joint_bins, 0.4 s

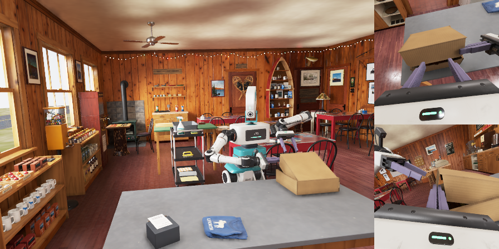R joints 57 49 -63 91 -23 44 -62, 531 -44 165, 17 99 0, 88 -15 -44, 2. L joints 125 38 -103 127 -108 70 81, 491 78 211, 70 -18 -70, -24 -97 0, 75. Torso joints 253. Base. Camera 1983 -1166 672, -95 28 -13, 29 96 -4

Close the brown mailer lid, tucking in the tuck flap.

128 127 128 126 128 129 128 0 129 112 137 72 164 136 83 149 128 128 128 128
